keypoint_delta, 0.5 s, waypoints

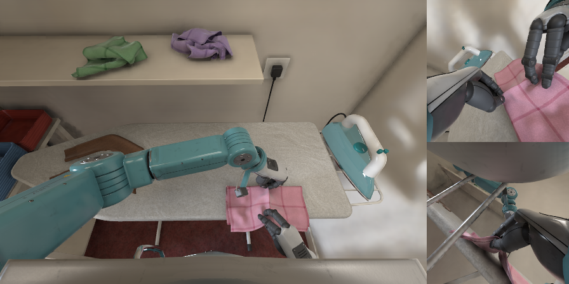R 137 540 132, -39 55 73, -26 -83 49, 0, tips 14 38 125, 22 49 125, 2 48 126. L 159 541 226, 0 100 0, -100 0 -8, 0, tips 16 -44 121, 19 -58 124, 4 -55 124. Base. Head 0 54. Camera 1463, 0 81 58, 100 0 0

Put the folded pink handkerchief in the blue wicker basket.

R503452519498519479494522481t505535482i496478489m502488493 L496462511498499498498499501t502478489i500518492m500508496 B500500500
